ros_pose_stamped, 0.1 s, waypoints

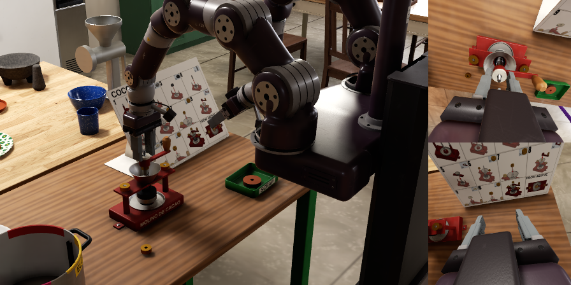R 509 -168 1047, 71 3 -70, 4 -100 0, 70. L 529 135 1045, 0 1 -100, 0 -100 -1, 36. Base. Camera -499 1088 1786, 57 -69 -45, -77 -64 0
right_pose: {position: {x: 0.5085, y: -0.1675, z: 1.0466}, orientation: {x: -0.922, y: -0.017, z: -0.387, w: 0.010}}
right_gripper: {position: 0.0700}
left_pose: {position: {x: 0.5294, y: 0.1352, z: 1.0447}, orientation: {x: -1.000, y: 0.002, z: -0.002, w: 0.003}}
left_gripper: {position: 0.0356}
base: {forward: 0.0000, left: 0.0000, turn_left: 0.000}

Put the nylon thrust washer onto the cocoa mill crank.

right_pose: {position: {x: 0.5089, y: -0.1675, z: 1.0463}, orientation: {x: -0.922, y: -0.017, z: -0.387, w: 0.010}}
left_pose: {position: {x: 0.5298, y: 0.1352, z: 1.0446}, orientation: {x: -1.000, y: -0.004, z: -0.002, w: 0.003}}
left_gripper: {position: 0.0438}
base: {forward: -0.0001, left: 0.0001, turn_left: 0.001}
